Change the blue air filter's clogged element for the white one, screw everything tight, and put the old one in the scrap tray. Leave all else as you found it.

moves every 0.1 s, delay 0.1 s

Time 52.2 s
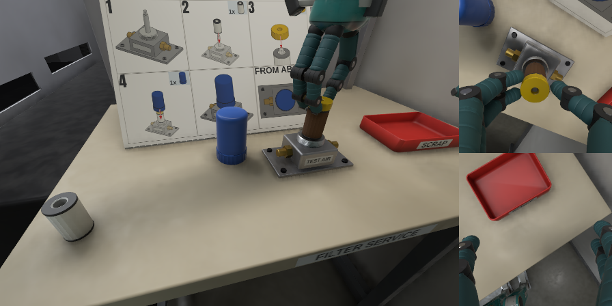C536 R598522309512593535595500468126t500425646i512574647m488574647e631496233 L534528323500600500579500561032t500527645i512479647m488476647e469470285 E500535

Lt500496500i500501500m500505500
Lt500495499i500504499m500505499
Lt500484494i500512496m500513496
Lt500473488i500521492m500521492
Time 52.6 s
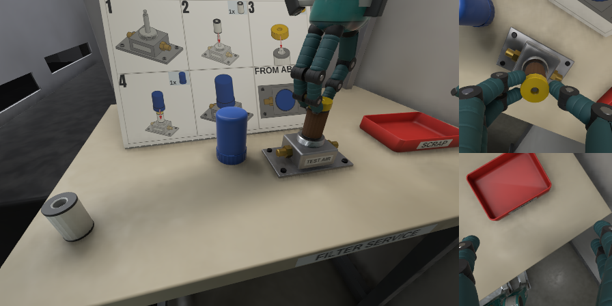C536 R598522309512593535595500468126t500425646i512574647m488574647e631496233 L534528323500600500579500561026t500523645i512482646m488478647e469470285 E500535

Lt500473487m500522491
Lt500473487i500520492m500523491
hold
hold
L500500499500478500500
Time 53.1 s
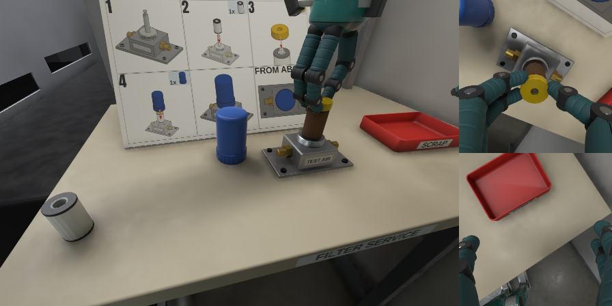C536 R598522309512593535595500468126t500425646i512574647m488574647e631496233 L534529323500600500579501561023t500521644i512484645m488479646e469470285 E500535

L500500499500455500500e498498501
L501499500500447500500t500478491i500515494m500519493
L501499500500446500500t500479491
L501499500501446500500t500476490i500518493m500521492
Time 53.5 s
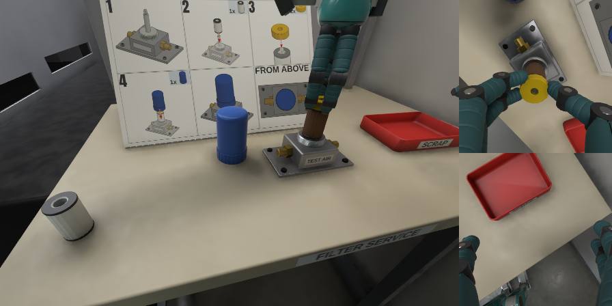C536 R598522309512593535595500468126t500425646i512574647m488574647e631496233 L533528323499600499527501596023t500521644i512483646m488479646e469470286 E500535

L502500501501446500500t500474488i500520492m500524491
L502500502500447499500
L502499502501447499500t500474488e500499500
L502499503501446500500
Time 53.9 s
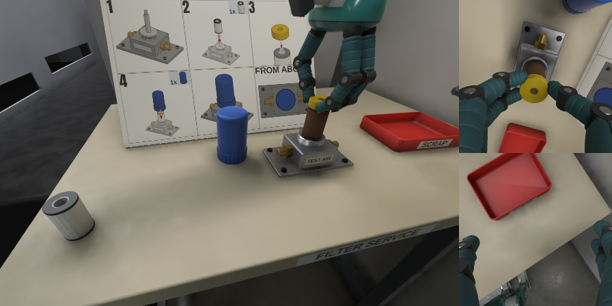C536 R598521309512593535595500468126t500425646i512574647m488574647e632496234 L533528322500600500440500580023t500521644i512483646m488479646e469471286 E500535

L502500504500446500500
L502500504500447500500
L501499505501446500500
L501499505501445500500e500499500
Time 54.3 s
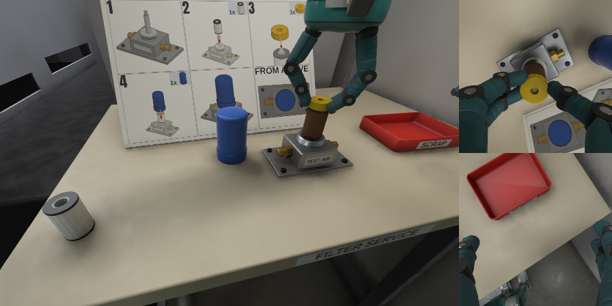C536 R598522309512593535595500468126t500425646i512574647m488574647e631496234 L534529322500600499402500522023t500521644i512483646m488479646e469472286 E500535

L500499506501445500500e500498500
L499499506501446500500
L498500506501446500500
L498500506501446501500
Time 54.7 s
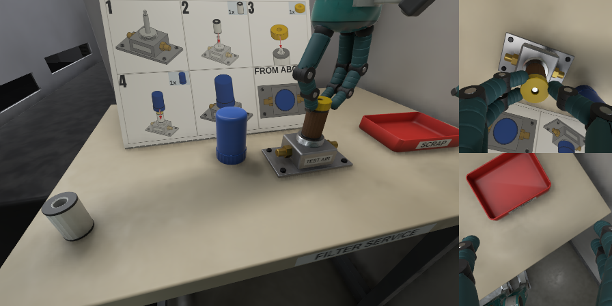C536 R598522309512593535595500468126t500425646i512574647m488574647e631496234 L534528321500600499418500443023t500522644i512484646m488480646e469473285 E500535

L497499506500446501500i500518492m500522491
L497499505500446500500e499500500
L496500505501445500500e498500501
L496499504500446501500e499501500
